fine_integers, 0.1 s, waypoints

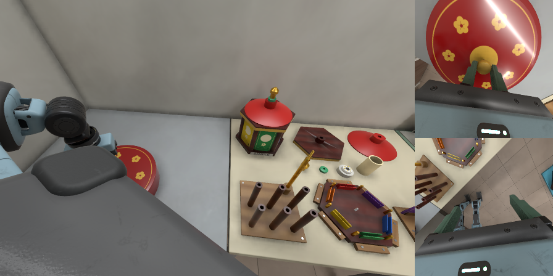R 389 -290 282, 1 1 -100, 0 -100 -1, 110. L 233 466 100, 0 0 -100, 82 -57 0, 30. Base. Head 34 46. Camera 168 45 541, 57 39 -72, 56 -83 0
38947,-29007,28196,-31353,-15,-117,11000,23315,46606,9993,27790,14643,83,3023,0,0,0,5966,8039

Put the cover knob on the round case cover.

38940,-28964,28190,-31419,-2,4,11000,23293,46640,9599,27788,14642,81,0,5,8,0,5945,8034
